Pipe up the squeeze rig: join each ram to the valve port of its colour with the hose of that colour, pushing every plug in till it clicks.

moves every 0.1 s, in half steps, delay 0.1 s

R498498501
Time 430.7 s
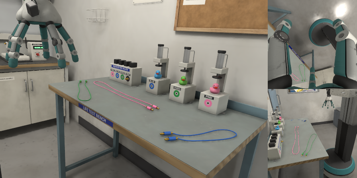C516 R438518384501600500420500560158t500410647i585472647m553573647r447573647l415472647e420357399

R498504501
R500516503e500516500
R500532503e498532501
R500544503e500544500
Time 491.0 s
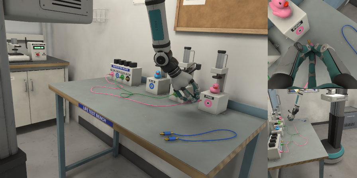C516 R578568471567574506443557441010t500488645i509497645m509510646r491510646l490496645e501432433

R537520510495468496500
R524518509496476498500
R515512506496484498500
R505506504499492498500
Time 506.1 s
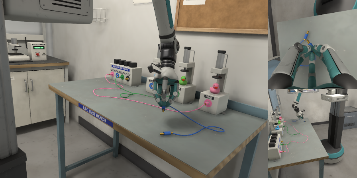C516 R533563443502588452510548587009t500489645i509498645m509509646r491509646l489496645e495420435

R481494569502442499500
R480494570500440497500
R480496570500440497500
R481496571502442499500
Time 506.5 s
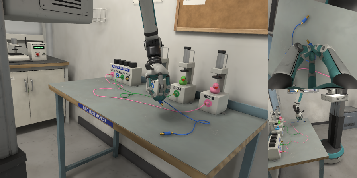C516 R530562456521587456477548585009t500489645i509498645m509509646r491509646l489496645e485419443

R482496573502442499500
R483498575502442499500
R482500576500442500500
R483500578499442498500
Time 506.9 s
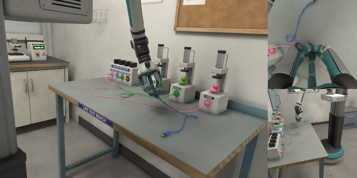C516 R526562475539587471440548564009t500489645i509498645m509509646r491509646l489496645e477419448

R484500579500442497500
R482500580500440497500
R484502582500440497500
R485504584500442497500
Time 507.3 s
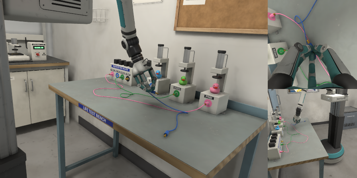C516 R523562491549586488421550537009t500489645i509498645m509509646r491509646l489496645e470421452

R487506587499442496500
R488506588501442494500
R487508590500442493500
R489510590500442493500
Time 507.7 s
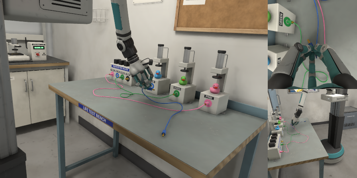C516 R520564511552585509415553500008t500488645i509497645m509509645r492510646l489496645e467426455

R493514592498442491500
R497516590500442490500
R502520580502448489500t500501500i498501499m498499499r503498499l501501500
R507520567502456489500
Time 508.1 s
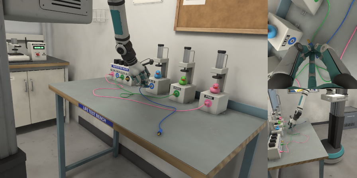C516 R519568534550581532429559462009t500488646i509497645m508510646r491510646l489496645e467435457

R513520548500466490500l502501499
R514516529500476493500m497498498
R510508513t500502499r502497498
hold
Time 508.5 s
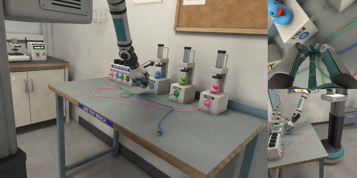C516 R521572542547579540440562449008t500488646i509497645m507510646r493510646l489497645e468443457

R500498497502500499500t500500501i502499501m499499501r500500501l500500502
Rt500502499i498500499m499498499r501498499l501500499
Ri496501498m498497498r502497498l503501498
Rt500501500i501500500m500499500r500499500l500500501
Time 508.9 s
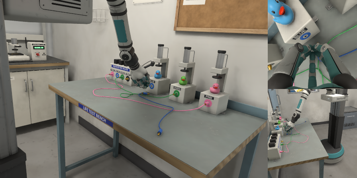C516 R521572542548578540440562449008t500488646i510497646m507510646r493509646l489496645e468443457

Rt500503499i497501499m498496499r502497499l504501499
R502496493i497501498m497496498r502497498
Rt500501500i500500501m499499500r500499500l501500500
hold
hold
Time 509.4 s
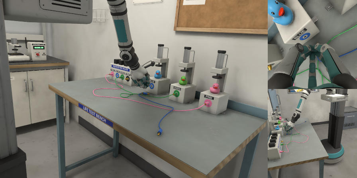C516 R521572542548578540440562449009t500488647i511497647m507511647r493510647l489496647e468443457

Rr500499500
hold
R499496496500502500500t500498499i503499499m501501499r499502499l497499499
R499494496500506500500t500494499i506498499m503504499r497505499l494498499
R491490494498514501500t500491500i509497500m505507500r495507500l491497500
R480490493500522503500t500492500i509497500m505507500r495507500l492497500
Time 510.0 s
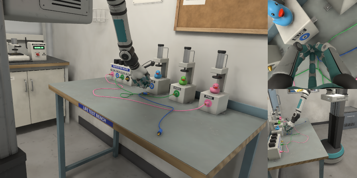C516 R521571541549579537438562452018t500482646i516495646m510514646r490514646l484495646e467442458

R468492491500530503500t500495500
R460494487498534501500i503499500r498503500l497499500
R459498488498534501500
R466502491498532501500
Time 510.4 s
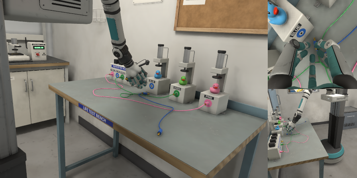C516 R513570539555579525427561468029t500477646i521493646m513518646r487518646l479493646e460443460

R477504492498528501500
R489504496500520500500
R498504497501512502500
hold
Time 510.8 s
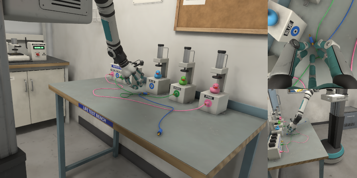C516 R510572538558580515423560479030t500477646i521493646m513518646r487519646l478493646e457447461

R502496499
hold
hold
R512508503498508504500
R524518509498516507500
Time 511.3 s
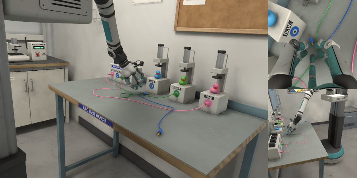C516 R511572539557581514421559481030t500477646i521493646m513518646r487519646l478493646e458449461

R536526511499516508500
R540528510499510506500
R534524505
R523520501
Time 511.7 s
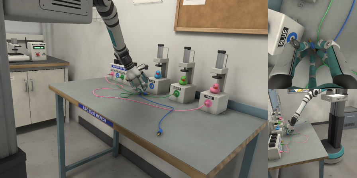C516 R518579541555583508418555487030t500477646i521493646m513518646r487519646l478493646e461464459

R512512499
R505508496t500501500i499500500m500499500r500499500l501501500
R502504499t500505500i496501500m497496500r503496500l504502500
R500502497t500508500i493502500m495493500r505494500l507503500
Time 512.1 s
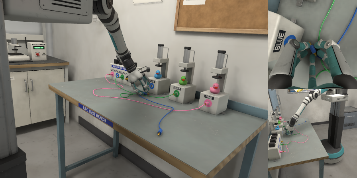C516 R520581542555583508418555487027t500479646i520493646m513517646r487518646l479493646e461470457

R499500496t500510500i490503500m494492500r506492500l510503500
R499500496t500503499i496501498m497496498r503496498l504501498
R500500497t500504498i493502497m495494496r505494496l507502497
Rt500504498i494502497m494494496r506494496l506502497
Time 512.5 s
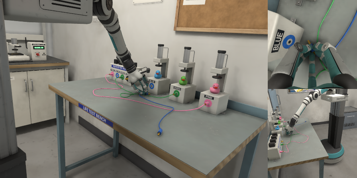C516 R520582542555583508418555487012t500487645i512496645m510510646r490511645l488496645e461471457

hold
Rm495496498
R499492496
R499486496
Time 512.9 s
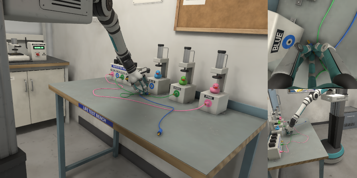C516 R520582542555583508418555487010t500488645i511496645m509509646r490510646l489497645e461470457

R500478497
R500470497
R500464497
R499464496
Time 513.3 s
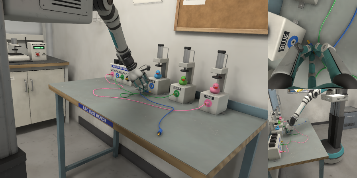C516 R520576542555583508418556487010t500488645i511496645m510509646r490510646l489497645e462463459

R499476496
hold
hold
R500496497
hold
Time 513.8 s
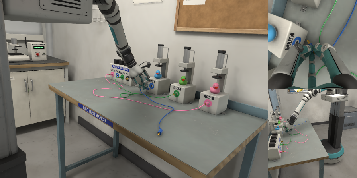C516 R520574542555583508418555487010t500488645i511496645m510509646r490510646l489497645e462459459

R500496497499496498500
R499498496498488497500
R499496496496482495500
R501494494495478494500
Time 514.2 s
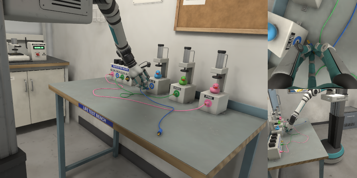C516 R520574542556583510420556481010t500488645i511496645m510509646r490510646l489497645e462457459

R500492497494474492500
R499494496493470490500
R502494496493470490500
R504494495493470490500
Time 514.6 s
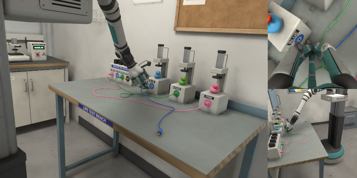C516 R520573542558580517429560463010t500488645i511496645m510509646r490510646l489497645e462452460

R502494496493470490500
R499494496496470491500
R501496494496474491500
R502496496497476492500
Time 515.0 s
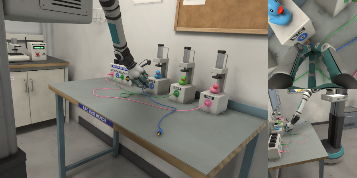C516 R520572542559576527443562446010t500488645i511496645m510509646r490510646l489496645e463448459

R500500497496482495500
R500498497498488497500
hold
hold
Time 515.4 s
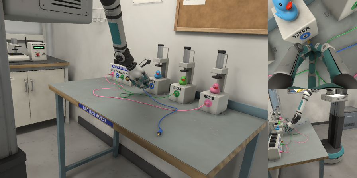C516 R520572542558575532452563438010t500488645i511496645m510509646r490510646l489496645e464447459

R502498496
hold
hold
hold
R504496502502500496500
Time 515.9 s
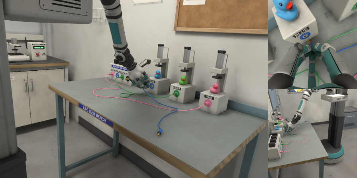C516 R521572542558575532452563439010t500488645i511496645m510509646r490510646l489496645e464447459

R509498508505498494500
R512498509
R511498504503500498500
R509496506
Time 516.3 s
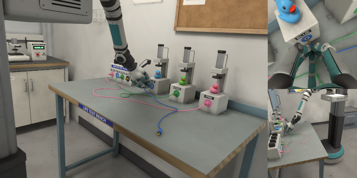C516 R523572544560572534455566440010t500488645i511496645m510509646r490510646l489496645e464449459

R508498504500500500500
R508498504
R508498504
hold
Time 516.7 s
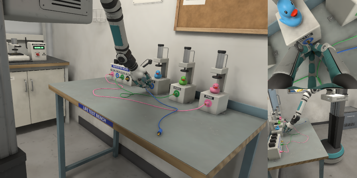C516 R524572545560573534455566440010t500488645i511496645m510510646r491510646l489497645e465451459

R503496500
hold
hold
R505494504t500505497i493502496m492493494r507493495l507502496
R510492507502500499500t500506496i492503495m491492493r508492494l508503495
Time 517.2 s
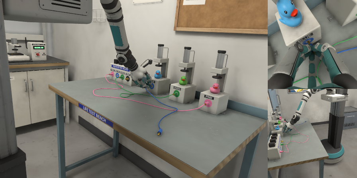C516 R524572546560573534455565440010t500489645i510497645m509510646r491510646l490497645e465452459

R513492508508498491500t500506497i492503495l508503495
R514494509515496484500
R509498506519494479500r509491494
R510494507524492475500m492491494
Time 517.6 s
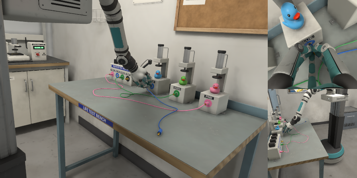C516 R526572547565564540462574444009t500490645i509498644m509510646r491511646l491498644e464454459

R513494508527492473500l507501496
R516494511529492471500
R516490515520494480500t500502499i497500499m494494496r506494496l503500499
R519486519
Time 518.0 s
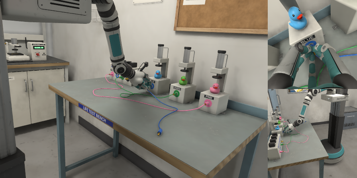C516 R526572547572546553478586454011t500490645i510498644m510511647r490512646l491498644e463460458

Rt500502499
R517488512r506493496
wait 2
R510492507
R504496502
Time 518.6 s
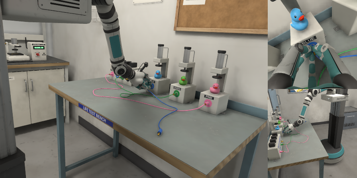C516 R526572547572546553478586455011t500490645i510498644m510511646r490512646l490498644e463460458

R502496499t500499499i500499499m496497497r504497497l500499499
R500494497t500492501i507497501m500504499r500503499l493497501
R500492497t500489501i511496502m503508500r497507500l488496502
Rt500490501i510497502m504508501r497507501l489496502
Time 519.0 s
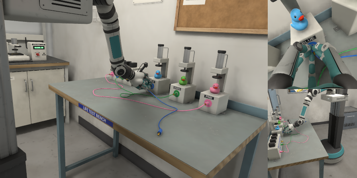C516 R526572547572544553479587456019t500483646i515495645m511513645r489514646l485496645e463460459

Rm504507502r497507502
R499498496m502503501r498503501
Rr500501500
hold
